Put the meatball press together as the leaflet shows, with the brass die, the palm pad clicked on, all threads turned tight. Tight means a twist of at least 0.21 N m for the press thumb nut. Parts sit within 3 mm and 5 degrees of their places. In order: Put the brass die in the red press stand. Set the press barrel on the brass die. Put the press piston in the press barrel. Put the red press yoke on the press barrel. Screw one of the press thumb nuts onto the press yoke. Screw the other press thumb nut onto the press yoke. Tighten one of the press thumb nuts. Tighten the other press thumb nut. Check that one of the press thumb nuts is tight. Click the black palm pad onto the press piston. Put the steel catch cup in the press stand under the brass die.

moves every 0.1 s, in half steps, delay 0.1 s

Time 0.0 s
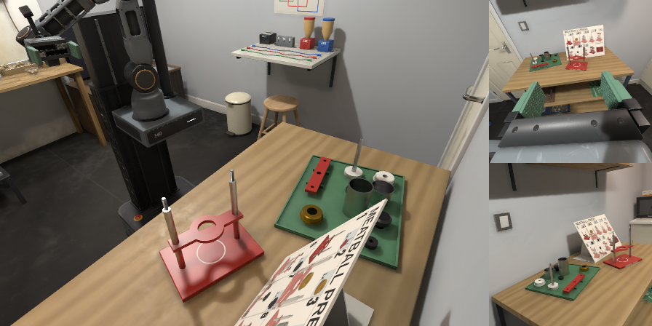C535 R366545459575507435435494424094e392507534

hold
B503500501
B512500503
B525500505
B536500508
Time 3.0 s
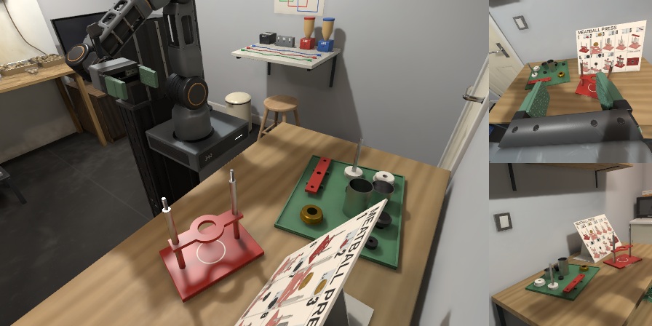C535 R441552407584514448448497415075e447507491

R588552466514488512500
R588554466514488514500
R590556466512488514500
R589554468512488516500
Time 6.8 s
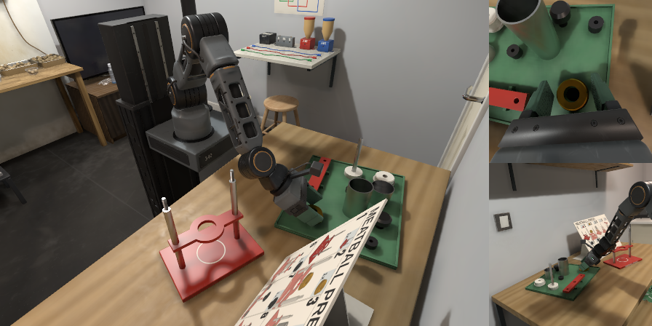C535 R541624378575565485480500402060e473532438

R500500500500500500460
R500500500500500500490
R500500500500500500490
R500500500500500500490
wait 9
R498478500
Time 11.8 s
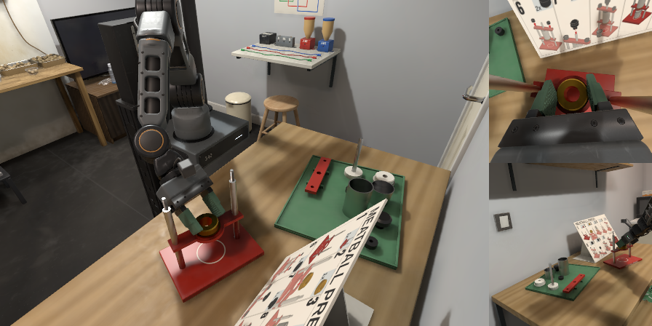C535 R479604351557565449434500425051e447520444

R500502500500498502513
hold
R500502500500500500500
hold
hold
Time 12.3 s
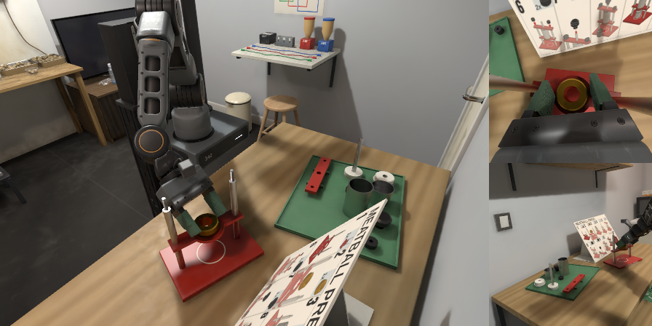C535 R479605351557565450434499424064e447520444

hold
R486484514
R472466528
R457454546500502500500
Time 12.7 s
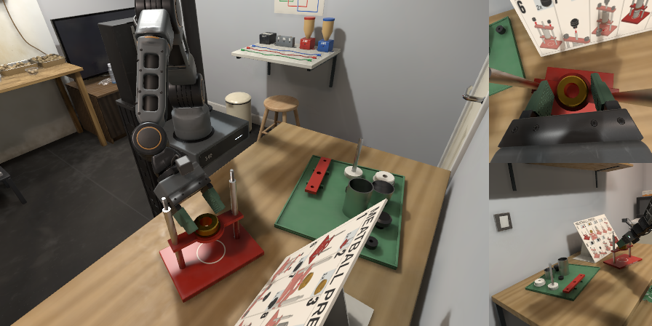C535 R476602353557565450434499425064e446519445

R453452560500502500516
R471452579
R496456588502498500500
R533468581502490500500
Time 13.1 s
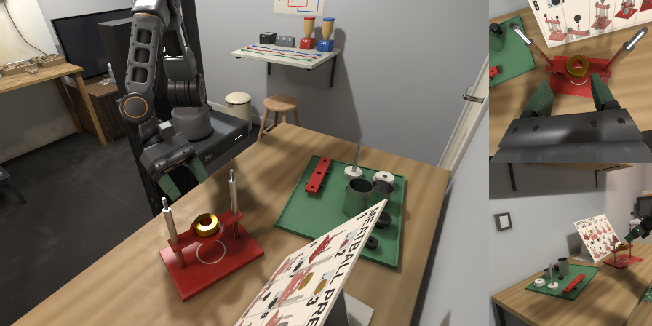C535 R469592368557564449434499425065e443512460

R565482568500482500500
R591498543500474500500
R604508523502470498500
R608516509502468498500
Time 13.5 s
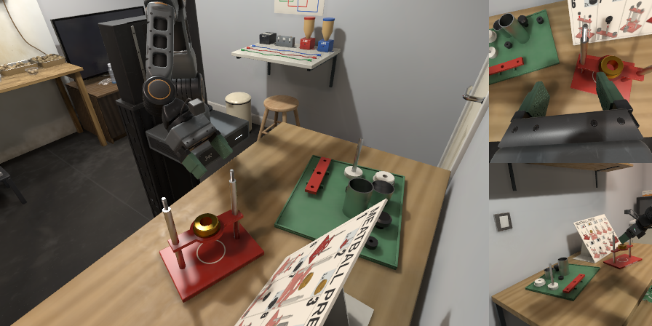C535 R484589381564565458445499416080e446508472

R608518509500468500500
R608518509500470500500
R607520511500470498500
R607520511500472498500
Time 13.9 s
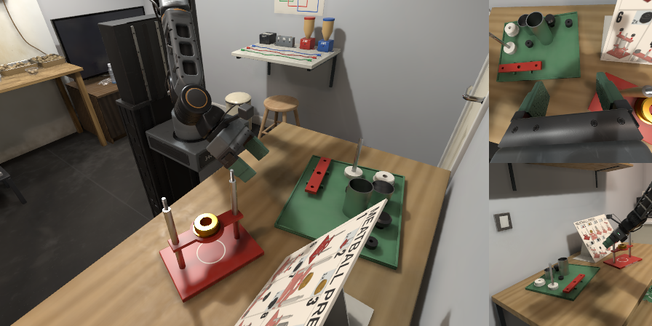C535 R507593383572565474466500406080e451511464

R609518511500472498500
R608516507500474498500
R609516503500474498500
R607514497500476498500
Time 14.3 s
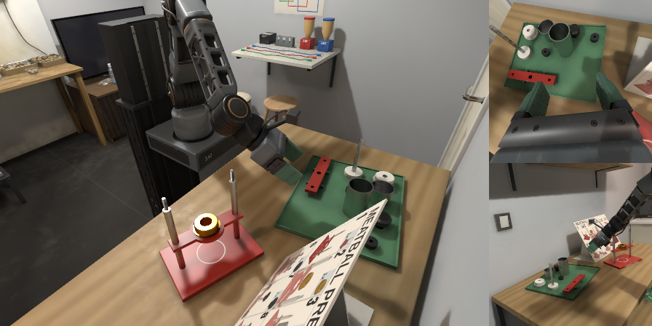C535 R530596386576564489485500401080e460516455

R606512491498480500500
R603510486498482500500
R595510487500484500500
R574510492500488500500
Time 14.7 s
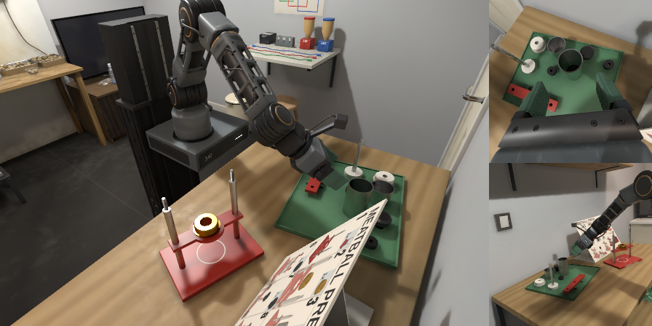C535 R553599384577564501501500400080e472524446

R549508497500492500500
R525504497
hold
hold
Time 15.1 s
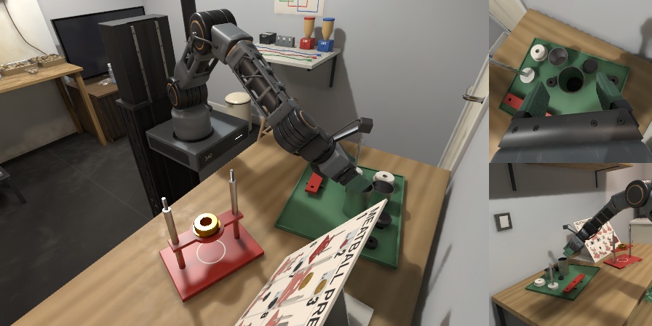C535 R562600383576565505506500400080e478531442

hold
R514520502
R525544506
R534558505
R534556503
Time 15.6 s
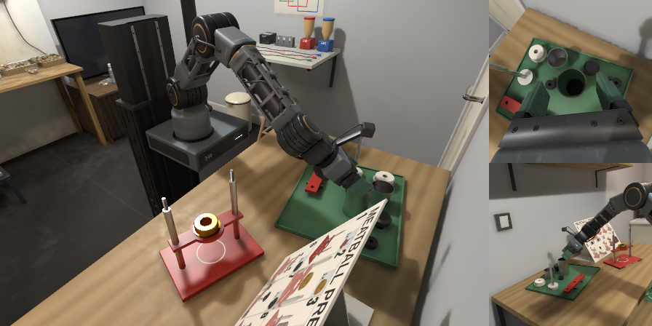C535 R565605384576565504506500400080e481533441

R528546502
R518532501
R508514499498500498500
hold
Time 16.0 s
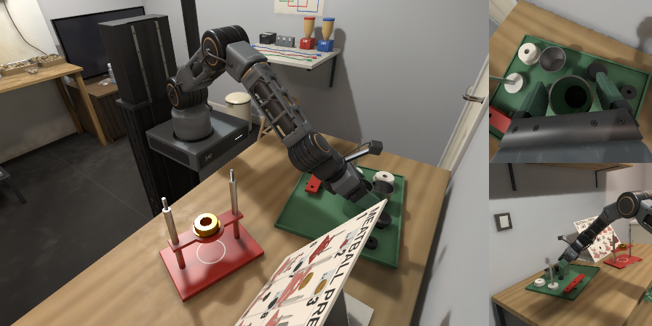C535 R571615384576564504506500400080e486540438

hold
R500498500500500500460
R500500500500500500460
R500500500500500500460
R500500500500500500460
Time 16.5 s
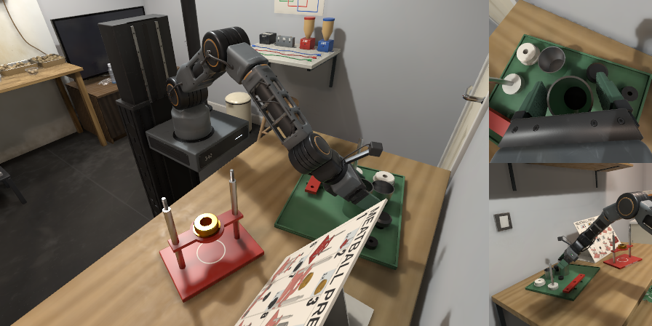C535 R571615384577564504506500400079e486541438

R500500500500500500460
R500500500500500500460
R500500500500500500490
R500500500500500500490
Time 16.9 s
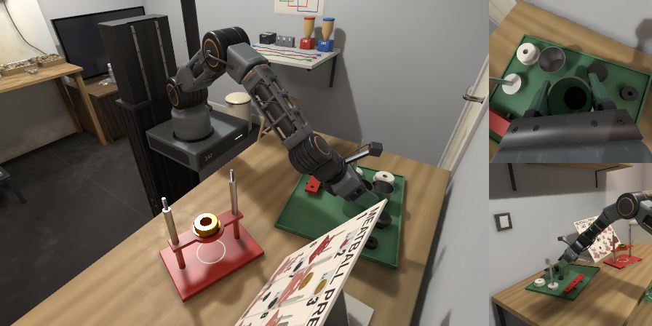C535 R571616384577564504506500400058e486541438

R500500500500500500490
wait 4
R498476498
R493450495500502500500
R473430478500508500500
R451430463500514502500
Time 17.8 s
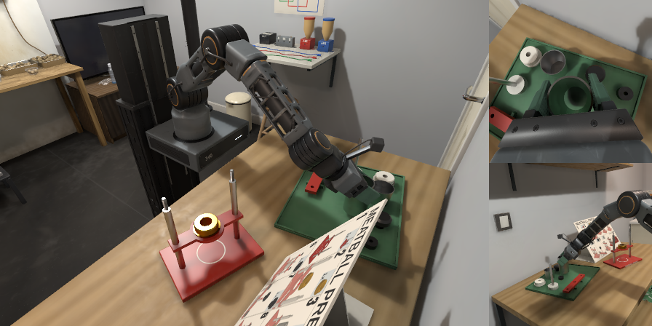C535 R571610384577564504505500400058e485538439

R434432450500518502500
R428436449500520500500
R422438451500522500500
R420438454500522500500
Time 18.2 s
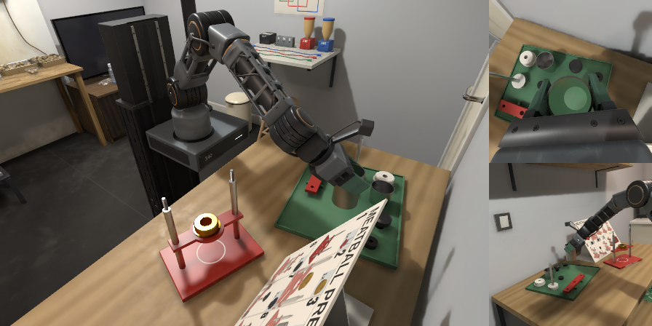C535 R558596374576564494492500400058e476530441

R417440458500522502500
R417442458500524502500
R415442462500524500500
R412444465500522500500
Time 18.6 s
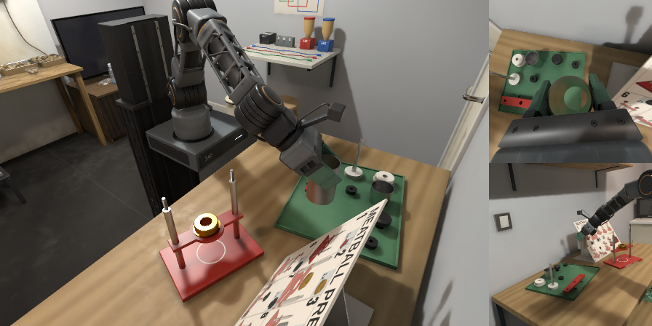C535 R540583364574565481475500403058e466523445

R409444469500524500500
R409444473500524500500
R406444479500524500500
R406446483500526500500
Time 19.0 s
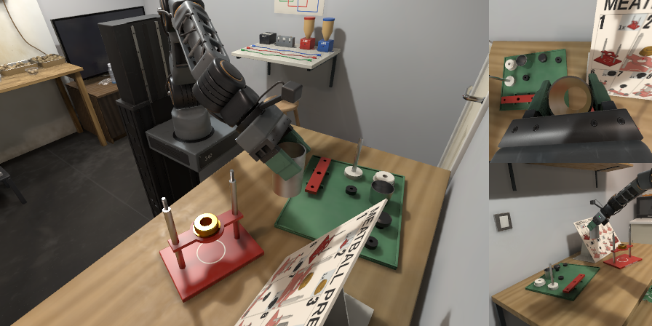C535 R520571356569565468458500409058e458518450

R405448487500526502500
R404448490500526502500
R402452496500526500500
R401464500500526498500
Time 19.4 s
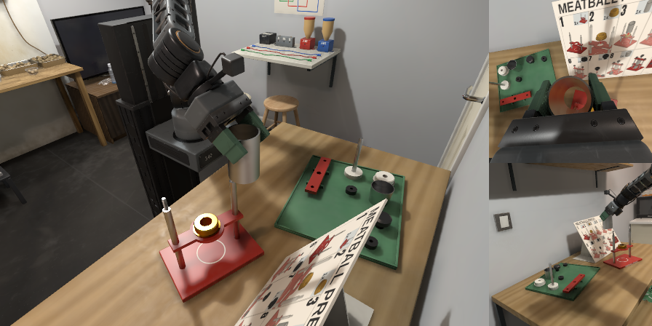C535 R499559353561565455441500419058e451513457

R407498503498526498500
R421534503498522500500
R453566501500512500500
R484586502500506500500
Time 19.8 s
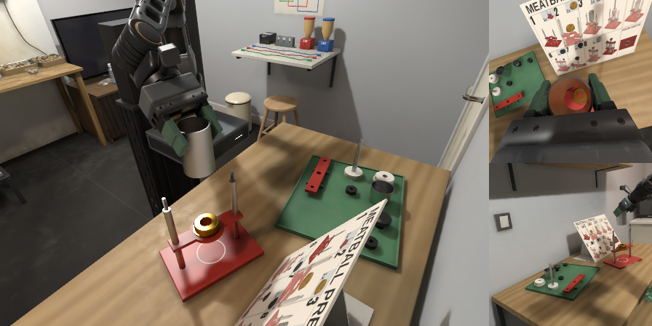C535 R478558353553564444427500432058e446510464

R495576503
R497550506502502502500
R497522506
hold
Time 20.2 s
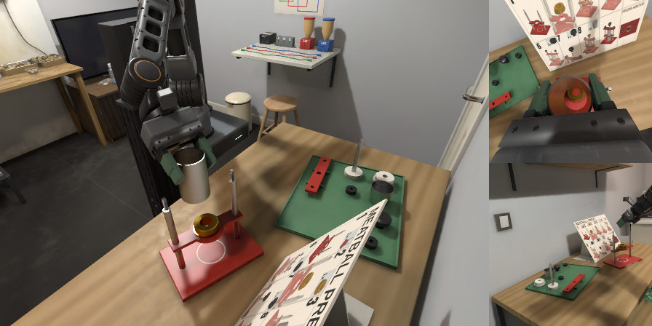C535 R476574353551564442425500434058e446511461

hold
hold
hold
R505518493
R512540486498500500500
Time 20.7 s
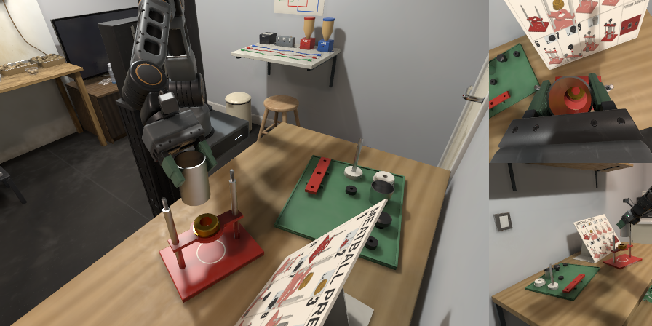C535 R476575354550565443425500434058e446511461

R517554482
R516554486
R509542493
R502528498
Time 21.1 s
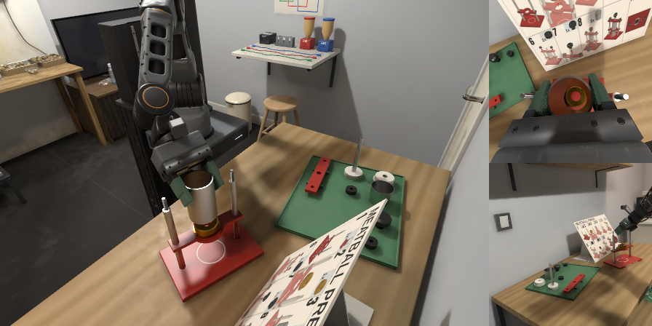C535 R479586350550564442425500434058e448514454

R498518500
R498516502
R500516502
R500514500
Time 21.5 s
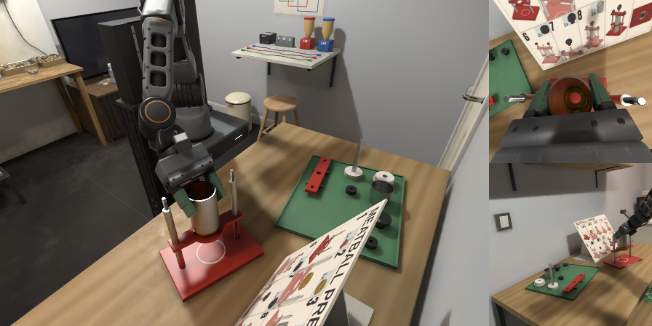C535 R479591350550564442425500434058e448516451

hold
hold
R500502500500500500514
hold
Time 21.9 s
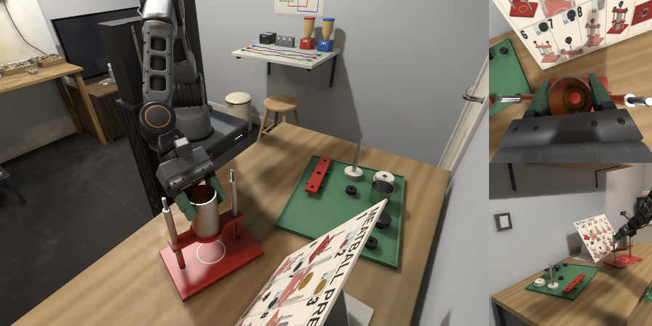C535 R479593350551564442425500434058e448516450

hold
hold
hold
hold
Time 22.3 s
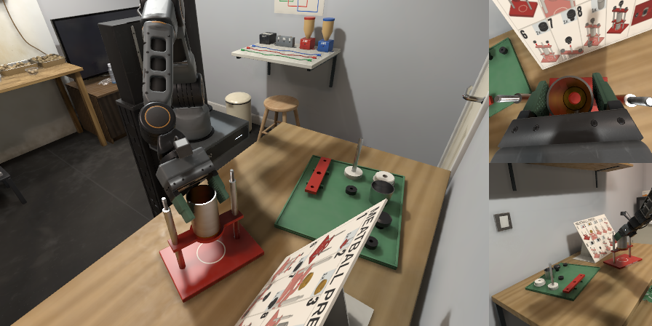C535 R479593350551564442425500434072e448516450

hold
hold
R490484515
R478466529
R472448542
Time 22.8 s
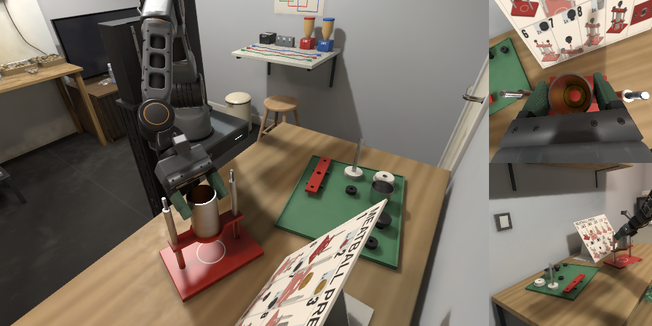C535 R478591352550564442425500434072e448516452

R479436546500496500471
R515430534500488498500
R556426520500484498500
R579432511500482500500
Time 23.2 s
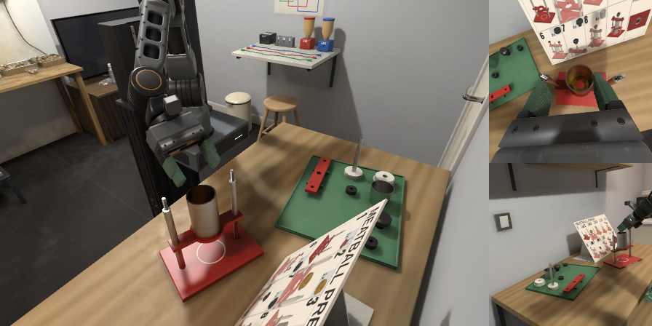C535 R478576360554563445428500430067e446510464

R583434514500480500500
R588448521500480500500
R595466526500478500500
R599488530500478498500
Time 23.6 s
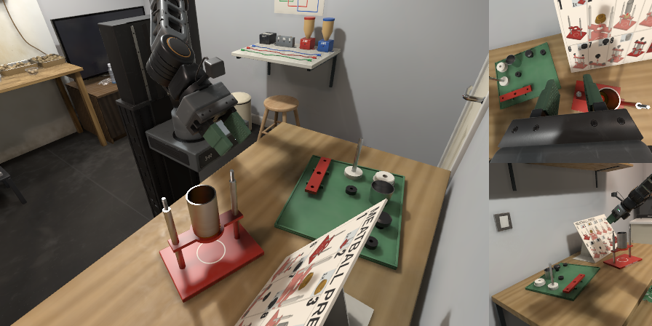C535 R497564364561564453439500420043e449510467

R596506534500476498500
R594520538500476498500
R591532539500478500500
R589542543500480500500
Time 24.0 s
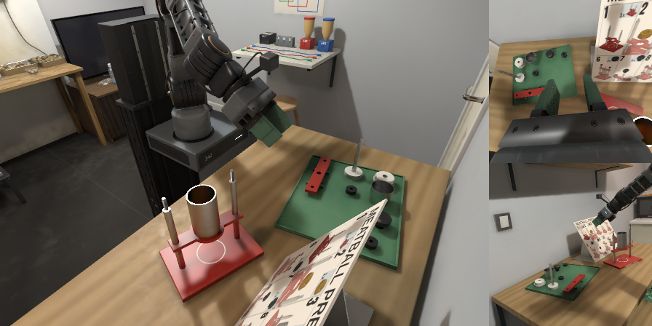C535 R518566372569563465454500411043e453510466

R585548544500480498500
R580548548500480498500
R575546553500480500500
R574544559500480500500
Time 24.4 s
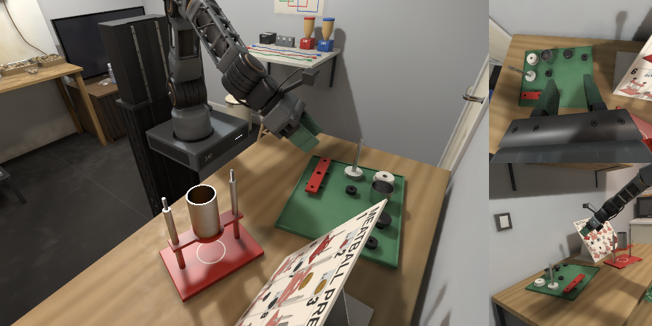C535 R536576383574563476468501405043e459512463

R574544561500480500500
R574540565500480500500
R571534571500480502500
R570526575500478502500
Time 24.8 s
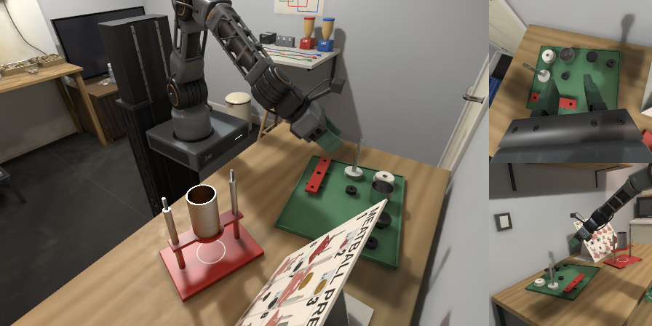C535 R553585398576564487483500401043e466514462

R568520576500478500500
R566514576500478500500
R558508573500480500500
R542502557500486498500
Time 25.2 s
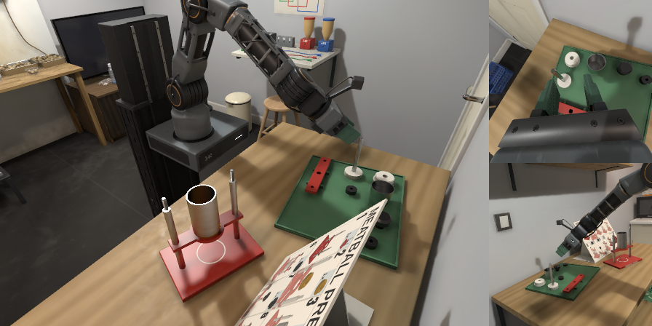C535 R567590415576565499500500400043e472516463

R527502538502490498500
R511502520
R503500507500498500500
hold
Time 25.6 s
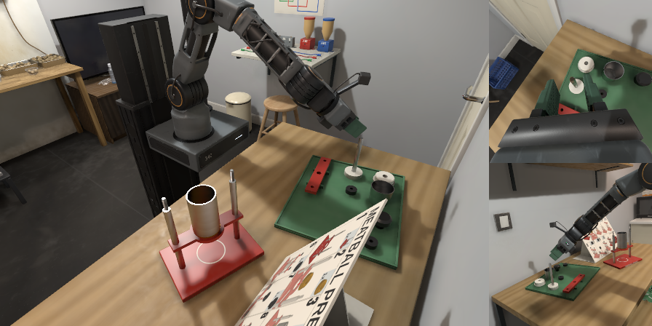C535 R572590422577564505506500400043e475517464

hold
R508516497
R516532498
R526546500
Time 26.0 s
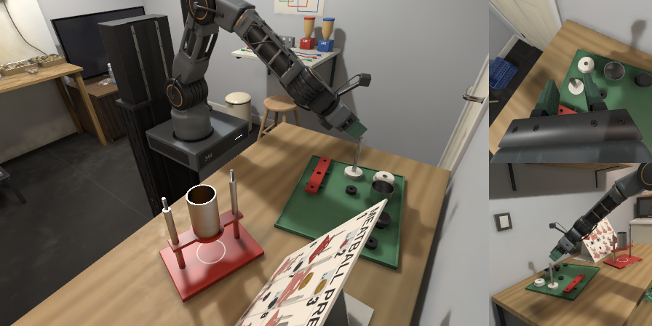C535 R573592422577564505506500400043e476517464

R528552500
R526550500
R524542499
R518532501
